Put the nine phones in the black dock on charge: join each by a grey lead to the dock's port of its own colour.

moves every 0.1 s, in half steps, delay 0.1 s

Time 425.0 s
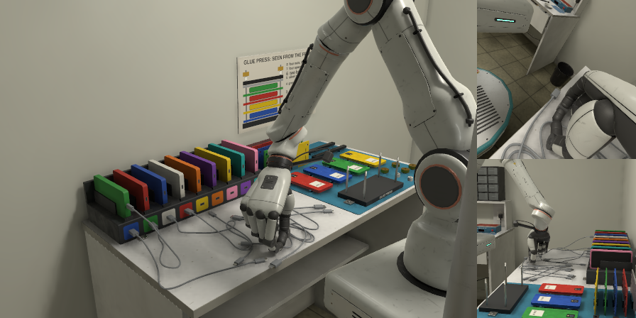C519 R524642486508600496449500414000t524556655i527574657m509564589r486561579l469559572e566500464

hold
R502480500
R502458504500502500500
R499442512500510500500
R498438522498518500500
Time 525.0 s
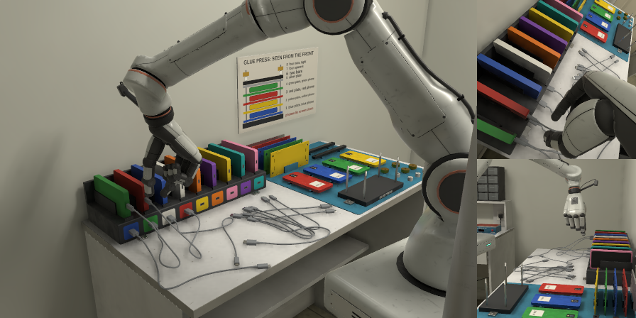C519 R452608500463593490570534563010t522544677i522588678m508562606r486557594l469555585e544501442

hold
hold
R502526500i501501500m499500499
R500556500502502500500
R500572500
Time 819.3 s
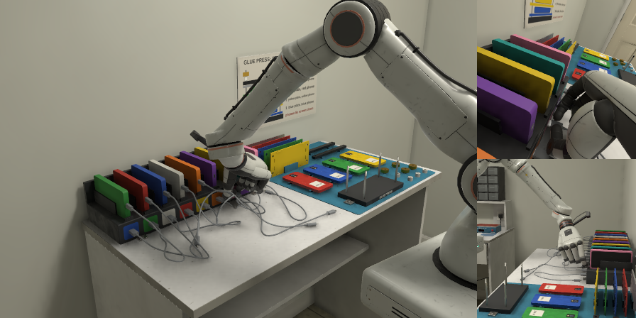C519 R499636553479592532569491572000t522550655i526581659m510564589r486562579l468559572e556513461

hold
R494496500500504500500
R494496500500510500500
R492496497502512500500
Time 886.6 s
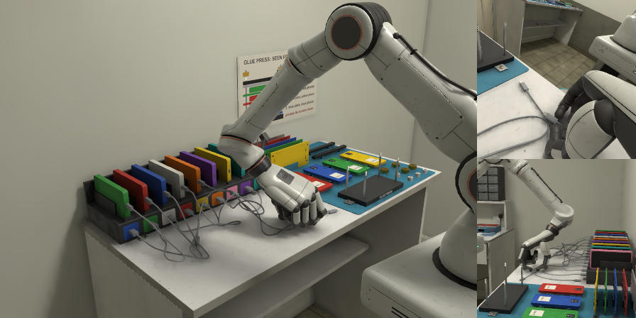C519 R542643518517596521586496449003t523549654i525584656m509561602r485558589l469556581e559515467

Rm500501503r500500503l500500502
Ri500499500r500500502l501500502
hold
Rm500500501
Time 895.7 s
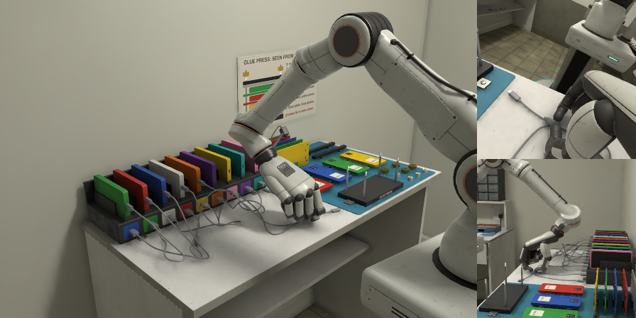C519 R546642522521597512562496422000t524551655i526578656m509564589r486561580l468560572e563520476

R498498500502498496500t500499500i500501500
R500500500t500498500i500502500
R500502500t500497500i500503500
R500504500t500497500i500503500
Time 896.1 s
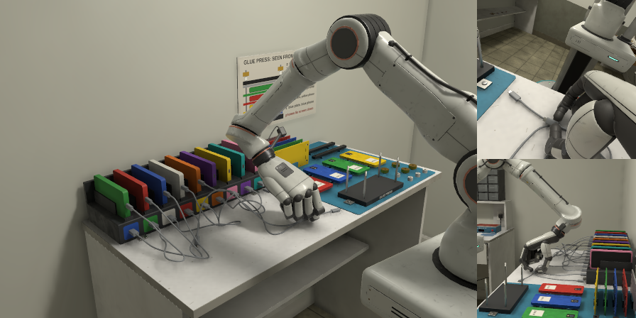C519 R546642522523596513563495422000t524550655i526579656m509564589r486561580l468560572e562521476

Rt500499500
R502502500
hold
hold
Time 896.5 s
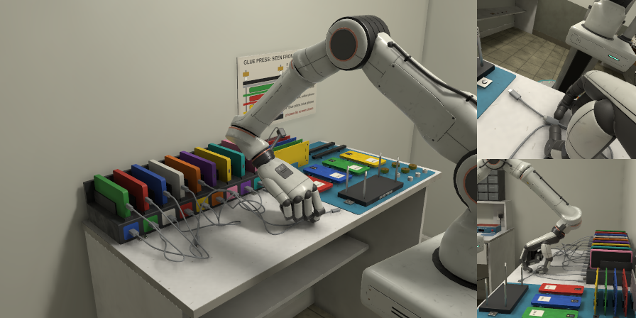C519 R545643522523596513563495422003t524548655i526581656m509564589r486561580l468560572e561521476

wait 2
R502500498
R502502498
R502504498
hold
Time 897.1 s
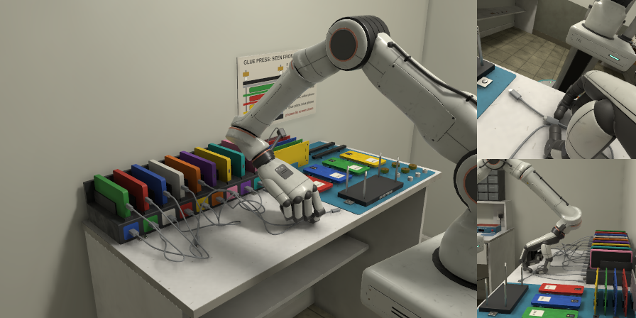C519 R545643522523596513563495422003t524548655i526582656m509564589r486561580l468560572e561521476

hold
hold
Rt500506500i500496500m500498516r500496514l502496512
R502504498
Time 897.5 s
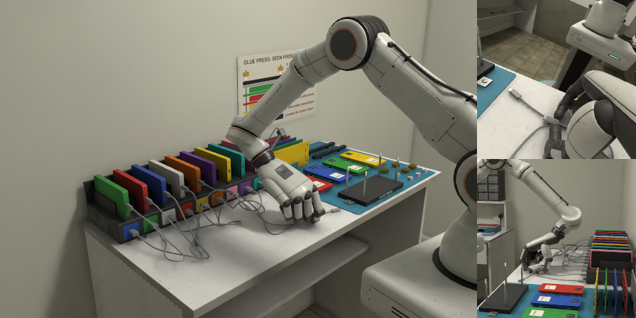C519 R545643522523596513563496422003t524549654i526581656m509563590r486561580l469559573e561521476

Rt500501500i500501500
R504504498t500502499i500498499r500500502
Rt500504498i501495497m500501497r500500497l500500497
R504502498t500506498i501493497m500499495r500500496l501500496
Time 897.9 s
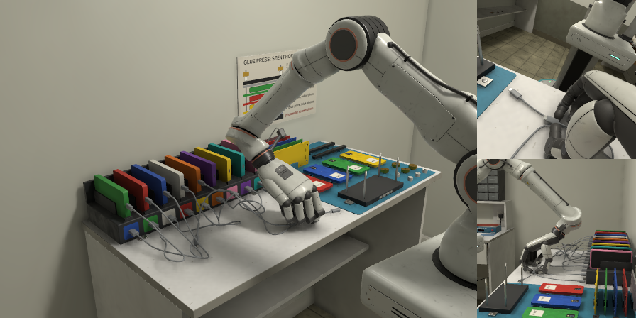C519 R545643522523596513563496422000t525551654i526581657m509561605r486557593l470556584e561521476

Rm500500495r500500496
Rm500500495r500500496l501501496
R502504498m500500495r500500496
Rm500500496r500501496l500501497
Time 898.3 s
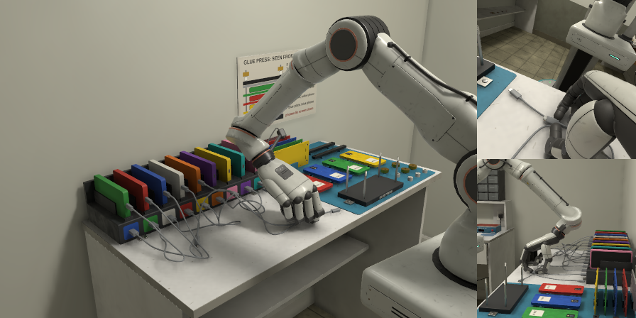C519 R545643522523596513563496422000t524551654i526579656m509562598r486557588l470556579e561521476

Rm500500496r500501496l500501497
Rm500500496r500501496l500501497
Rm500500496r500501496l500501497
Rt500503499i500497499m500502498r499502498l500501498
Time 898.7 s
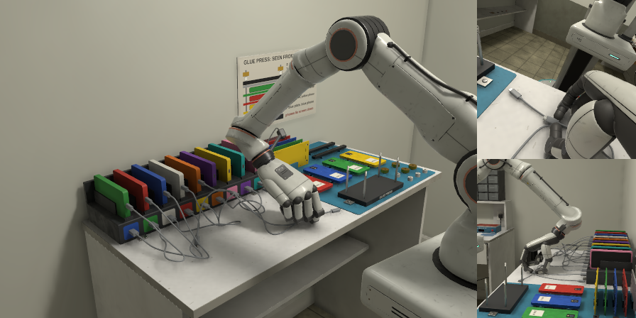C519 R545643522523596513563496422000t525552654i526579656m509562592r486558583l470558575e561521476

Rm500501501r499502500l500500501
Rm500501503r499501502
hold
hold
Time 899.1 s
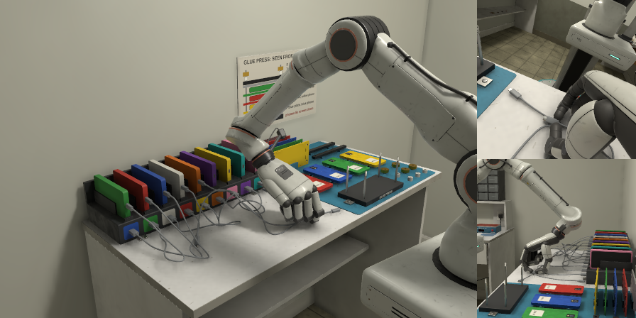C519 R545643522523596513563496422000t525551654i526580656m509563593r485560583l469558575e561522476

Rm500500501r500500501l501500501
R502502498
R502498498
R502492498
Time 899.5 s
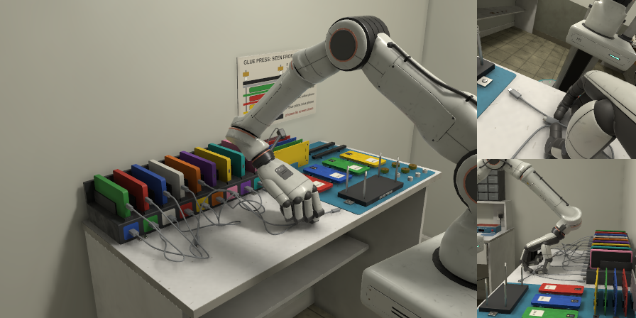C519 R545643522523596513563495422000t525551654i526580656m510563594r486559584l469558576e561522476

R502488498
R502486500m500500501
R502486500t501504499
R502488500
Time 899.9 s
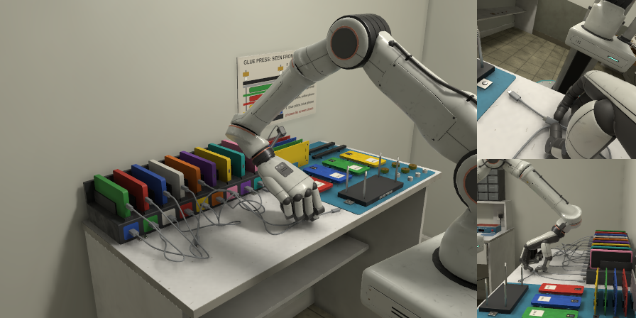C519 R545641522523596513563495422000t524552654i526579656m510563595r486559584l469558576e562521476

hold
Ri500497499
Rt500503499m500500498r500500499l500500499
Ri500498500m500500499
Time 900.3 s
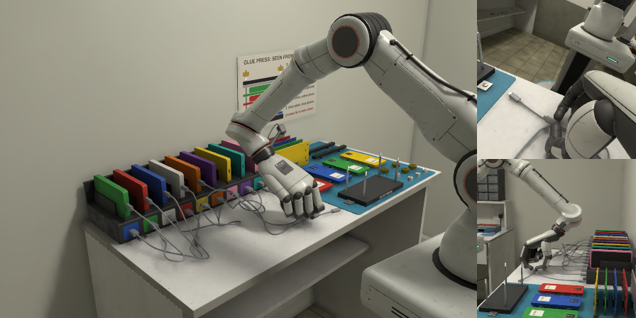C519 R545640522523596513563495422000t525552655i526579656m510563595r486559584l469558576e562520475

R502496500498498502500l501500500
R504490500498494504500i500498499m499500501r500500501
R506486502498490504500
R506486506498486504500
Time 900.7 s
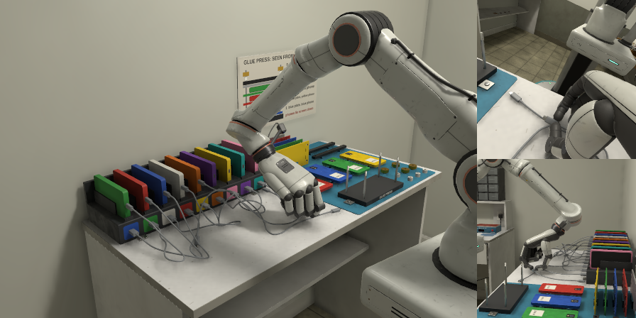C519 R545639522521597513565495424000t525552655i526578656m509563594r486559584l470558576e563519475

R507490509498484504500
R507496509498484502500
R507498507500490500500
hold
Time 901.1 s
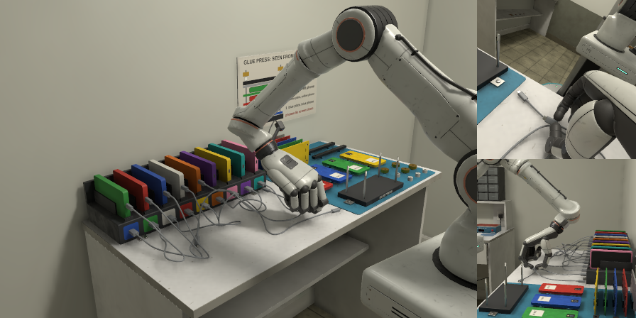C519 R546638524518598513574495432000t525552655i526578656m509563594r486559584l470558576e564517473

R502498500
R502500500500500498500
hold
hold
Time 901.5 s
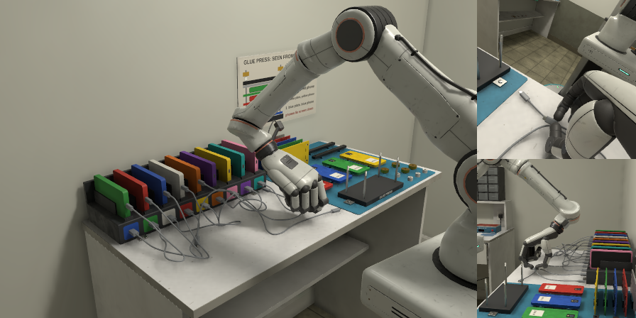C519 R547638525519597513574495433000t525552655i526578656m509563594r486559584l470558576e564517473

R500502506502494502500
R499506512502486502500
R497508516500484502500
R497510518498486502500
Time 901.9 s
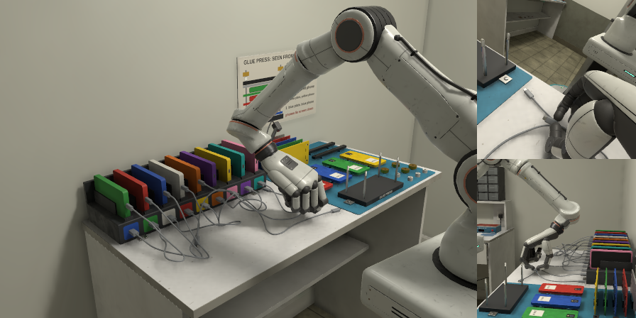C519 R546639527517597515578496438000t525552655i526578656m509563594r486559584l470558576e563517473

R499512514
R499512508
hold
hold
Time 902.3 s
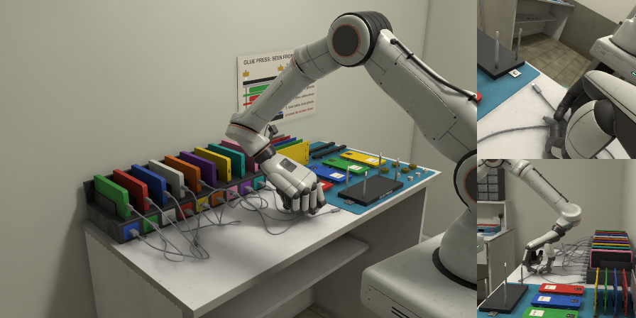C519 R545641529516598515581496441000t525552655i526578656m509563594r486559584l470558576e562519475

R502498498
hold
R502500500498500502500m500500501l501500501
R504502500494500504500t500500499i500501500m500500503r500499502l501499502
R504504500489500507500t500495500i499507501r500500504l501498506
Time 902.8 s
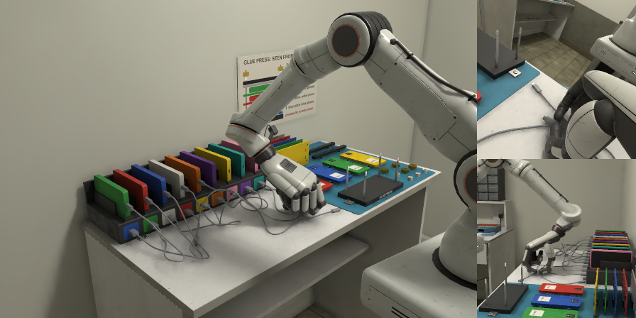C519 R545642529515598514581496441000t525552655i526578656m509563595r486559584l470558576e562520475

R504502498t500491500i499511501m500500503r500501505
R504500498i499510500m500500503r500501505l500499506
R502500498t500495500m500500503r500500503l500500503
R502500498m500500503l500500502
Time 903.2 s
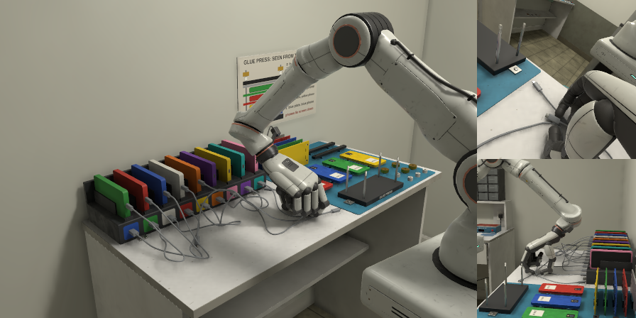C519 R546642529512599510581496441010t525545655i525589657m509562598r486560590l470556583e563520476

Rm500500503r500499501
Rm500500503r500499501
Rm500500503r500499501
Rm500500503r500499501
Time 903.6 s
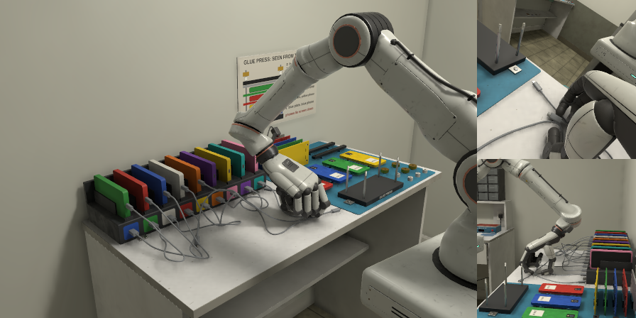C519 R546643529512599510581496441013t524543655i525591657m509562602r486559592l470556584e563520476

Rr500499501
R502496498500504500500r500499501
R502492498500506500500
R504490496500506500500
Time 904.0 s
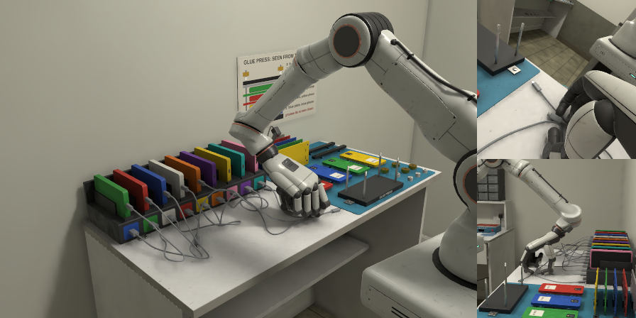C519 R546642529513599510580496440013t524543655i525591657m509562605r486557594l470556585e563520476

R504492496498504502500
hold
hold
hold
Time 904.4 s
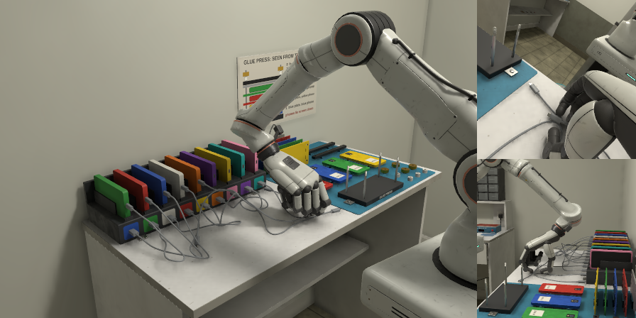C519 R546641528512599508578496438013t524543655i525591657m509562605r486557594l470556585e564519476

hold
hold
hold
R504498496500504500500t500505500i500495500
R506498494500508502500
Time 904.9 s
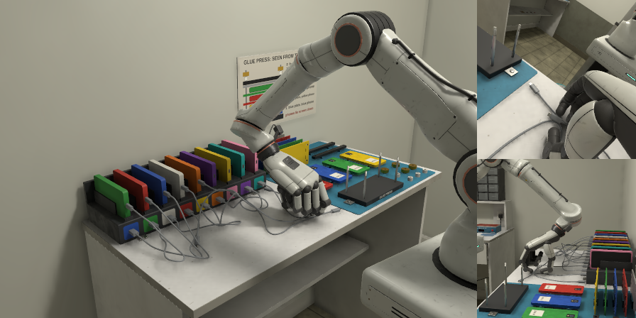C519 R546641528512599508578495438013t524543655i525591657m509562605r486557594l470556585e564519476

R507500493500508502500i500495500
R507500493500506500500t500502500i500497500
Rt500499499i500498499
R502500498t500502498i501495498m500500498r500500498l500500498
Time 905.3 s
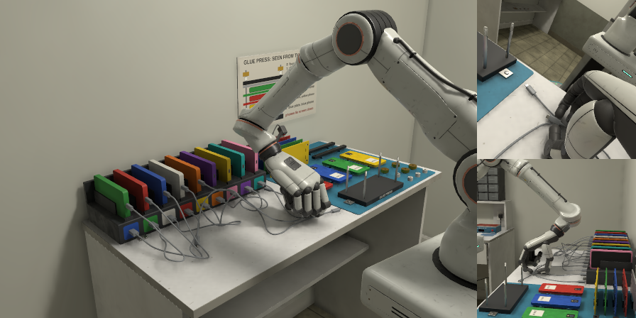C519 R547641527512599508575496434005t525548655i525586657m509562605r486557594l470556585e565519477

Rt500506497i501492496m500499495r500500496l501500496
Rt500500501i500499500m500500501r500500501l501500500
Rt500501500i500499500m500500501r499500500l501500500
Rt500498502i499504502m500500503r500500503l500500503
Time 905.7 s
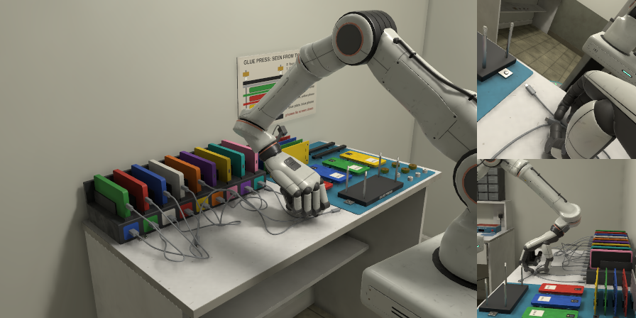C519 R547642527512599508575496434000t525550653i526582655m509561603r486557592l470556583e565519477

Rt500499501m500500502
Rl500500501
hold
hold
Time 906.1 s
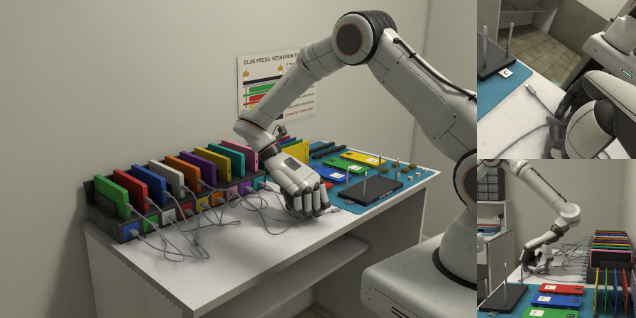C519 R547642527512599507575496434003t525549654i525585656m509561605r486557594l470556585e565519477

hold
R504498496500502500500
R506498494
R504500494500502500500
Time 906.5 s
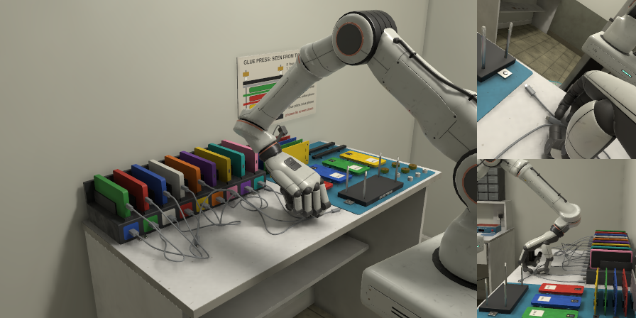C519 R547642526513599507574495433003t524549655i525585656m509561606r486557594l470556585e565519477

R502502496
hold
R502498498
hold
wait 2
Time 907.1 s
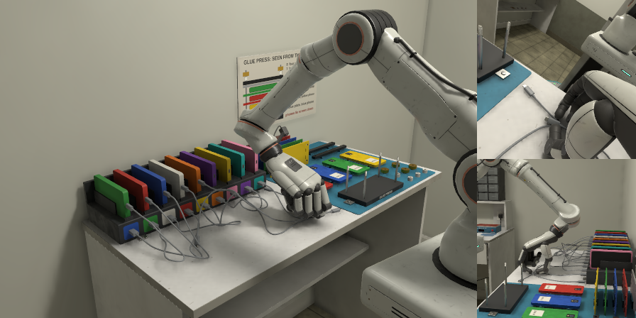C519 R547642526513599507574495433003t524549655i525585656m509561606r486557594l470556585e565519477

R500500500
R500504500
R500504500
R502504500
R502504500
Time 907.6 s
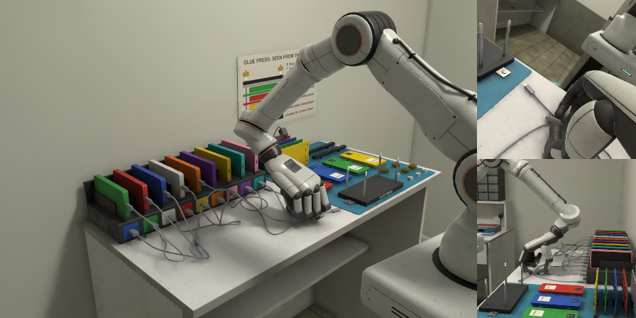C519 R547643526513599507574495433003t524549655i525585656m509561606r486557594l470556585e564519477

hold
Ri500500501
hold
hold
R502502498502500500500t500505500i500496501
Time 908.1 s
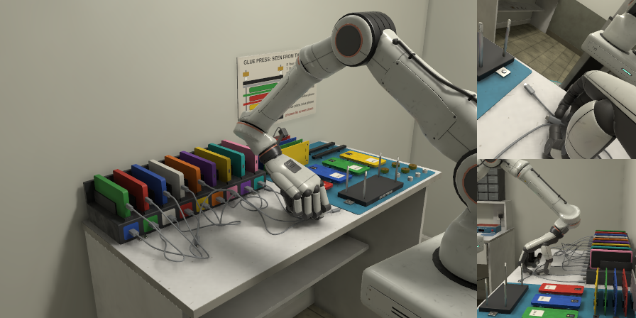C519 R547643526513599507574495433003t524549655i526585656m509561606r486557594l470556585e564520477

R502502496506500496500
Ri500501500
Rt500500499i500499500
Rt500502499i500497499m500500498r500500498l500500499
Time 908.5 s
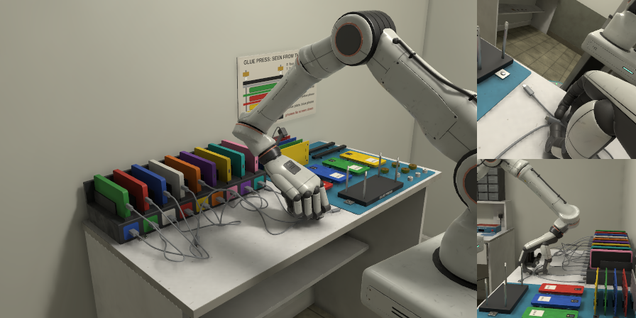C519 R547643526514598510574496433000t524553655i526583656m509561606r486557594l470556585e564519476

Rt500502499i500496499m500500496r500500496l501500496
Rm500499495r500500496
Rm500500495r500500496l501501496
Rm500500496r500501496l500501497
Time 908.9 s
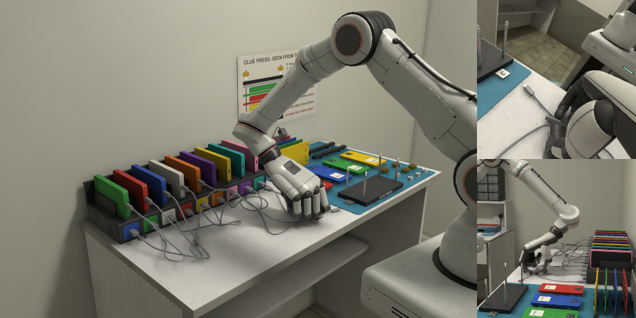C519 R547643526514598510574496433000t524553654i526582655m509561601r486557590l470556581e564519476

Ri500497500m500501496l500501497
Rm500501497r499501497l500501497
R502498498r499501498
R502494498t500504498i500497499m500501498r499501498
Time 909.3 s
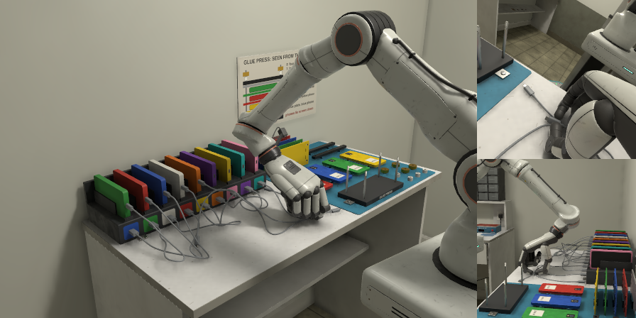C519 R547643526514598510574496433000t524553654i526581656m509562596r486558586l470557577e564519476

R500490498i501496498m500501497r500501497l500501498
R500486500t501505498i501495498m500501496r500501497l500501498
R502482500t501505498m500500496r500501497l500501497
R502482498m500500497r500501497
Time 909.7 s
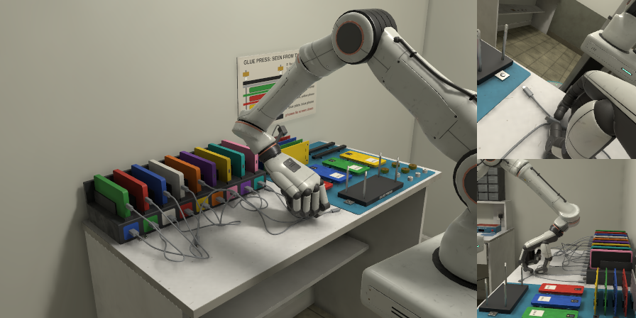C519 R547641526514598510574496433000t525553654i526580655m509563592r486559583l469559575e564518476

R502486498t501506498r500502498
R502494498500500498500m500501499r499502498
hold
hold
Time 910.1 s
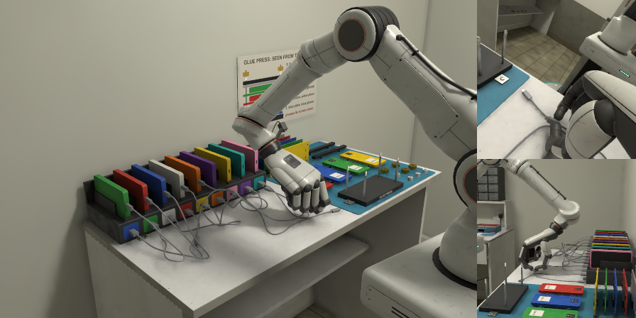C519 R547639525515598510574496433000t525554655i526580655m509564590r486561580l469559573e565517475

hold
R505500490500510502500
R508502479498520504500t500505497m500500499l500500499
R508502473498526504500
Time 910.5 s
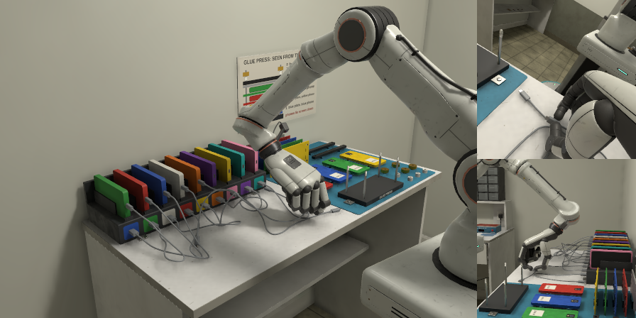C519 R548639524515598509570496429000t525554655i526580655m509564590r485561580l469559573e565517475

R508504475498524502500t500504498i500497499
R506510478498520500500
R506512480498516500500
R505508488
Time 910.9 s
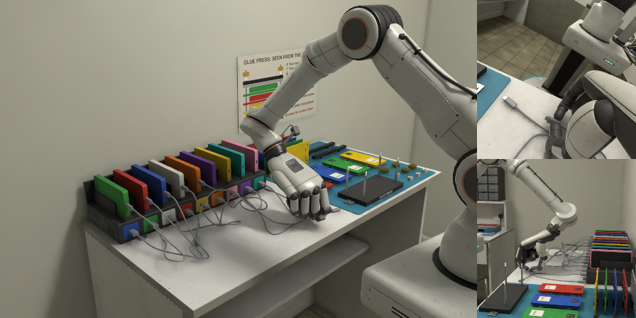C519 R549641519516599505558495418000t524553655i526580656m510564589r485561579l468559572e567516476

hold
R502500500500500500500
hold
R502498498t500503498i500498499
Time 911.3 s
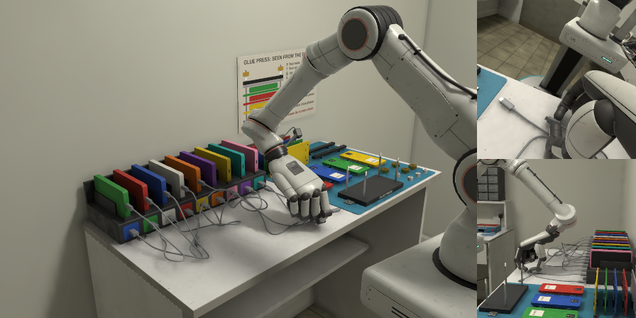C519 R549642518516599505556495417000t524553655i526580656m510564589r485561579l468559572e567517477

R504500496498502504500t500501500i500499500
R504502496496504506500t500499500i500501500
R504502496496504506500t500499500i500501500
R504500494t500498500i500502500
